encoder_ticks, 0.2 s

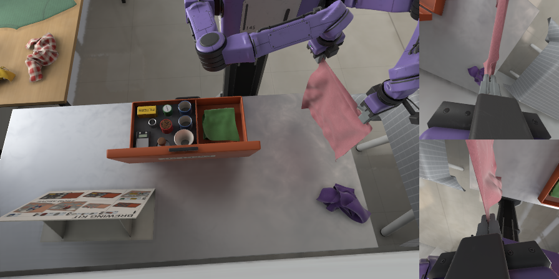R joints 100 -1 105 94 -34 -111 114, 304 152 343, -18 20 -96, 32 -91 -25, 6. L joints 123 44 69 87 -29 -115 -84, 543 239 343, 0 -1 -100, -33 94 -1, 3. Torso joints 836. Base. Camera 918 -257 1111, -40 2 -92, 7 100 -1
3186,2040,3241,3118,1659,786,3350,6,3446,2551,2833,3034,1720,738,1098,3,836,0,0,2048

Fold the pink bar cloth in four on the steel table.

3175,2042,3234,3128,1649,798,3348,3,3434,2553,2829,3039,1713,748,1093,0,836,0,0,2048
